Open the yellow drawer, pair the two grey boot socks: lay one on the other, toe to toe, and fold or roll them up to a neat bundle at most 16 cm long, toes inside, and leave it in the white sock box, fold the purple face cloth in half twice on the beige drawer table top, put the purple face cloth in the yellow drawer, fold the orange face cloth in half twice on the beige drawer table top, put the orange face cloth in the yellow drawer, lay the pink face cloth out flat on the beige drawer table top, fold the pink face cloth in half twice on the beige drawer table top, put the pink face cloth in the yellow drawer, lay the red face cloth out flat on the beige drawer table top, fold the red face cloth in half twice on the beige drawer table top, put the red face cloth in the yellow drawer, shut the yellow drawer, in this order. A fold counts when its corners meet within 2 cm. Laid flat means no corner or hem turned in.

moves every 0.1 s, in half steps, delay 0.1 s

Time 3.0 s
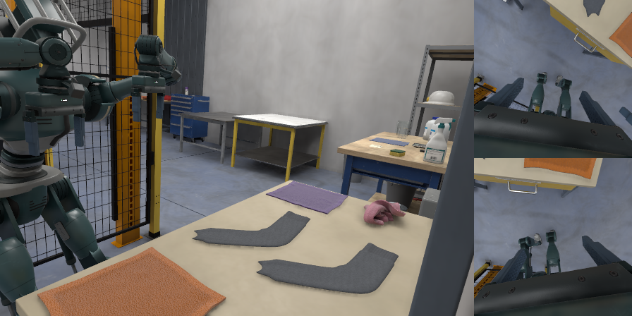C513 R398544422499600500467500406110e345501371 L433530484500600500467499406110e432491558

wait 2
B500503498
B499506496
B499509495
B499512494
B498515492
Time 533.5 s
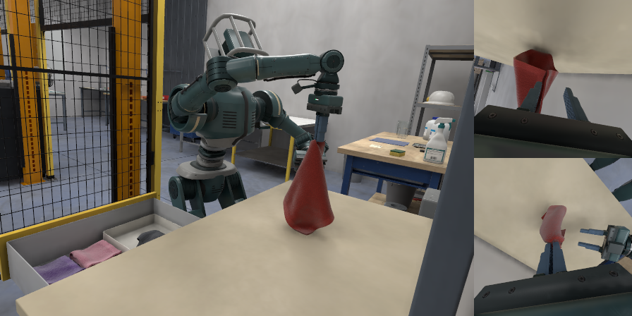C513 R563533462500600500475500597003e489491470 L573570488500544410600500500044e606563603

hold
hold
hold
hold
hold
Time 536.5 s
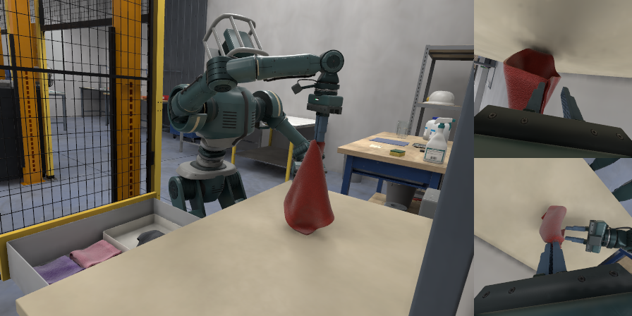C513 R563533462500600500475500597003e489491470 L571577474504540408600500504033e598572592

L501510477e488508484
L500508484e491506489
hold
hold
hold
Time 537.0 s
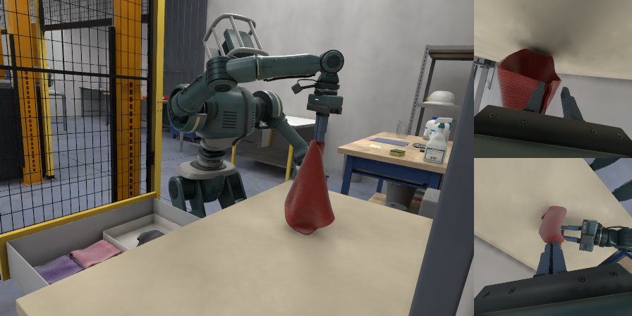C513 R563533462500600500475500597003e489491470 L571579470504540408600500504033e597573589

L500500500
hold
L500500500500500500467
hold
hold
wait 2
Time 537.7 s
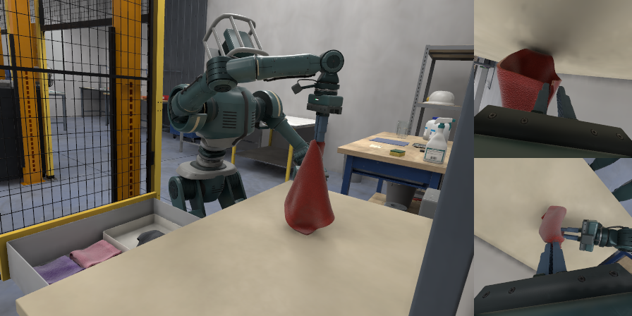C513 R563533462500600500475500597003e489491470 L571579470504540408600500504013e597573589

hold
hold
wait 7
R500500500500494500500 L505498504504502498500
R501500498500486500500 L512496508507504498500
R504502498500478500500 L518494513511506496500
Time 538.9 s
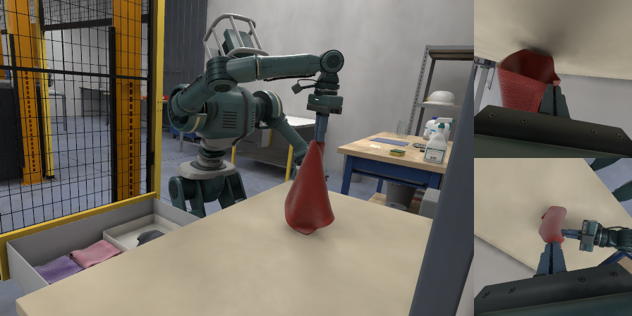C513 R563533462500600500473500596003e489491470 L571579471504541409600500504003e597573589

R505502497500474500500 L522494517515508495500
R505502497500470500500 L524492518517508496500
R504502495498468499500 L524492518517508496500
R503502497497468500500 L521492519517510493500
R504502498500468500500 L522490517517510493500
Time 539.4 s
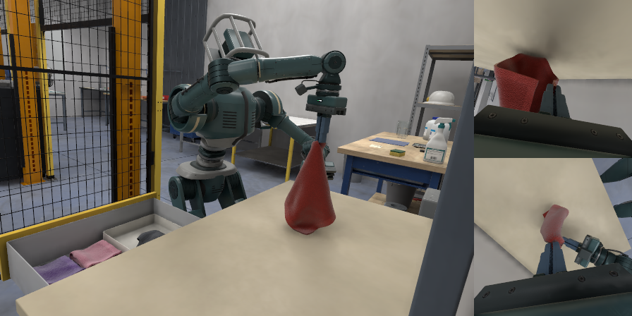C513 R564533462500600500450500587003e491492470 L577577475500552415600496497003e604563591

R505504497500468500500 L524488518515508495500
R505504497500468500500 L522488517517508496500
R504502498500468500500 L521488519517510496500
R504502498500468500500 L520486517515510495500
R504502495500468500500 L520484517515510495500
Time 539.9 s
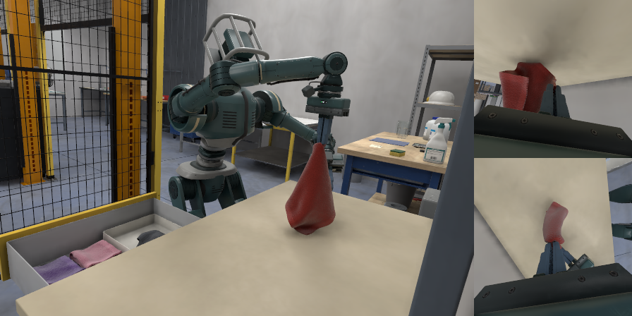C513 R565534461500600500427500568003e492494470 L583574480496564424599493488003e610554592

R504502495500468500500 L521484516517510493500
R504502495499470502500 L519484514518508495500
R503502497499470502500 L517484515517508496500
R504502498500468500500 L517482515515510495500
R505504497500468500500 L518480516515510495500
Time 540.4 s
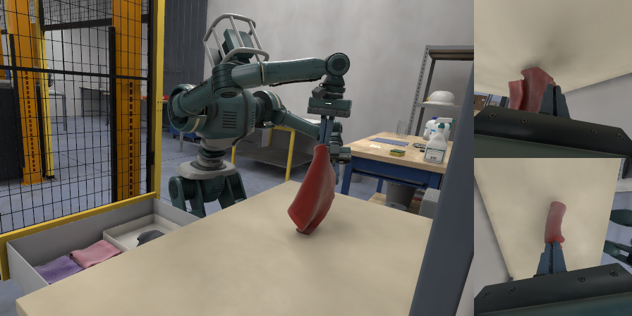C513 R566535460500600500410500544003e494495471 L588570484493575435597490479003e612546590

R505504497498468499500 L517480515515508495500
R505502497498468499500 L517480515515508495500
R503500497500470500500 L515478513518508495500
R503502497500470500500 L514478512518510495500
R504504495500468500500 L515478510515510495500
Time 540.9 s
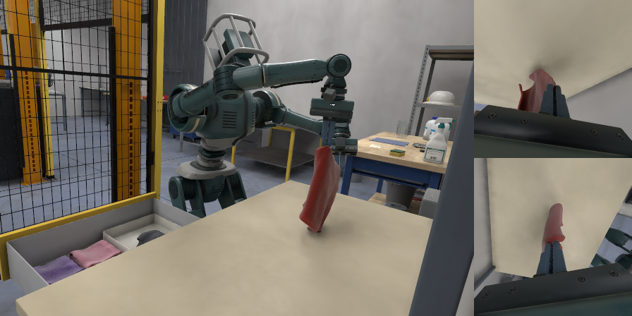C513 R568535459500600500401500516003e495496471 L593564488492584447595490469003e614539587

R504504495500468500500 L515478510515508495500
R505502497500468500500 L514476512515508495500
R505502497500470500500 L512476511515508495500
R504502498499470502500 L512474511515510495500
R504502498499468502500 L511474509517510496500
